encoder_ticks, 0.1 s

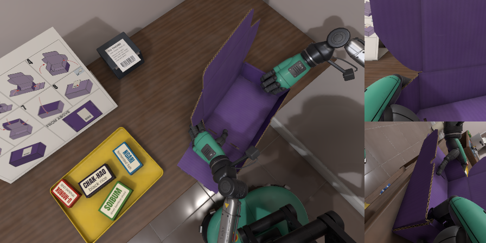R joints 52 28 -40 63 85 -79 -102, 572 -154 791, 26 12 -96, -32 95 3, 4, tips 15 40 121, 23 57 125, 4 61 125, -12 65 121, -27 67 109. L joints 7 25 -33 107 -25 -45 98, 526 101 775, 51 -44 -74, -81 -53 -24, 77, tips 34 -4 125, 21 -97 126, 4 -95 125, -12 -92 122, -27 -91 108. Torso joints 248. Base. Camera 381 244 1449, 29 -9 -95, -40 -92 -3
2642,2372,1595,2761,3021,1151,892,4,15,40,121,23,57,125,4,61,125,-12,65,121,-27,67,109,2127,2331,1674,3269,1758,1541,3164,77,34,-4,125,21,-97,126,4,-95,125,-12,-92,122,-27,-91,108,248,0,0,2048

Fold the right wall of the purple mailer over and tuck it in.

2564,2415,1624,2856,3014,1252,868,0,20,70,105,20,37,116,5,51,120,-12,61,120,-28,65,109,2127,2329,1671,3254,1747,1544,3162,84,15,3,125,21,-95,126,4,-95,125,-12,-91,122,-28,-93,108,247,0,0,2048
